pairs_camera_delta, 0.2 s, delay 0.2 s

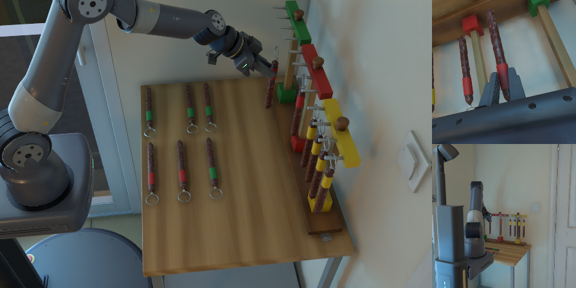R 146 -198 1270, 74 38 55, -9 -76 65, 17. Base. Camera 1078, 1 -66 -75

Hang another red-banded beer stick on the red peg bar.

position x=+9 y=-1 z=-1 rotation rx=-0.7 ry=+0.4 rz=-1.6 grip=-2
